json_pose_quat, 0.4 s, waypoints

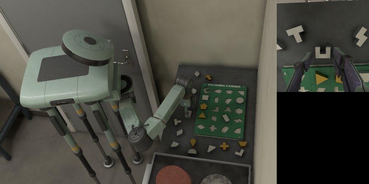R 563 -72 47, 0 0 -100, 30 95 0, 50. Base. Camera 557 -1157 1578, -14 63 -76, 98 -2 -19
{"arm": {"position": [0.563, -0.072, 0.047], "rotation": [0.002, 0.153, 0.988, 0.001], "gripper": 0.050}, "base": [0.000, 0.000, 0.000]}

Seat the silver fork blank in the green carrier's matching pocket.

{"arm": {"position": [0.564, -0.072, 0.029], "rotation": [0.000, 0.154, 0.988, 0.001]}}
